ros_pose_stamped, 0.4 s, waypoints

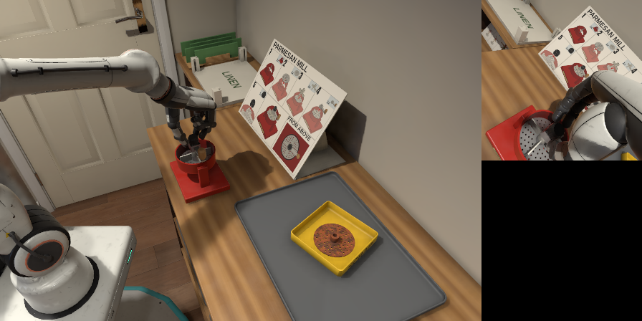R 349 364 170, -1 -2 -100, 66 75 -2, 32, tips 21 40 176, 34 93 178, 9 93 178, -14 57 94, -30 55 84. Camera 528 -448 786, -4 75 -66, 100 2 -4
pose: {position: {x: 0.3490, y: 0.3642, z: 0.1704}, orientation: {x: -0.351, y: -0.936, z: 0.010, w: 0.000}}
gripper: {position: 0.0319}
thumb: {thumb_x: 0.0213, thumb_y: 0.0396, thumb_z: 0.1764}
index: {index_x: 0.0339, index_y: 0.0926, index_z: 0.1777}
middle: {middle_x: 0.0091, middle_y: 0.0930, middle_z: 0.1776}
ring: {ring_x: -0.0140, ring_y: 0.0570, ring_z: 0.0937}
little: {little_x: -0.0301, little_y: 0.0554, little_z: 0.0844}

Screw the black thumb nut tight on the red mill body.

pose: {position: {x: 0.3498, y: 0.3662, z: 0.1717}, orientation: {x: -0.136, y: -0.991, z: 0.000, w: 0.005}}
gripper: {position: 0.0323}
thumb: {thumb_x: 0.0215, thumb_y: 0.0397, thumb_z: 0.1764}
middle: {middle_x: 0.0091, middle_y: 0.0931, middle_z: 0.1776}
ring: {ring_x: -0.0141, ring_y: 0.0573, ring_z: 0.0937}
little: {little_x: -0.0298, little_y: 0.0553, little_z: 0.0844}
